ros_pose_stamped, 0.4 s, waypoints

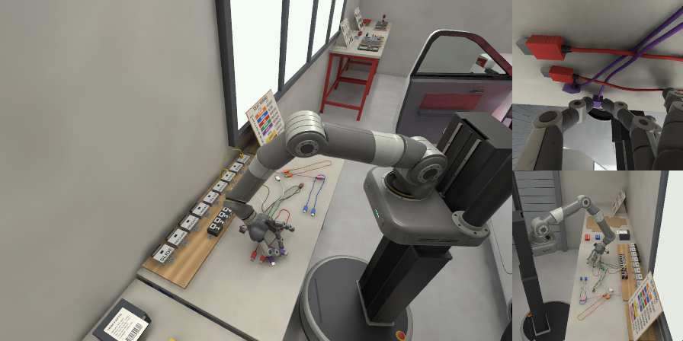R 468 54 36, -61 21 -77, -33 -94 1, 12, tips 0 -19 176, 30 113 166, 0 16 178, -30 99 175. Base. Camera 528 639 951, 4 -76 -65, -100 -4 -1
pose: {position: {x: 0.4683, y: 0.0536, z: 0.0357}, orientation: {x: -0.926, y: 0.159, z: 0.337, w: 0.053}}
gripper: {position: 0.0121}
thumb: {thumb_x: 0.0000, thumb_y: -0.0191, thumb_z: 0.1758}
index: {index_x: 0.0303, index_y: 0.1130, index_z: 0.1658}
middle: {middle_x: 0.0000, middle_y: 0.0162, middle_z: 0.1775}
ring: {ring_x: -0.0303, ring_y: 0.0988, ring_z: 0.1749}
base: {forward: 0.0000, left: 0.0000, turn_left: 0.000}

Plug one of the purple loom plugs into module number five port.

pose: {position: {x: 0.4909, y: 0.0886, z: 0.1219}, orientation: {x: -0.960, y: 0.168, z: 0.220, w: 0.030}}
gripper: {position: 0.0000}
thumb: {thumb_x: 0.0000, thumb_y: -0.0072, thumb_z: 0.1708}
index: {index_x: 0.0303, index_y: 0.1008, index_z: 0.1733}
middle: {middle_x: 0.0000, middle_y: -0.0017, middle_z: 0.1705}
ring: {ring_x: -0.0303, ring_y: 0.0958, ring_z: 0.1759}
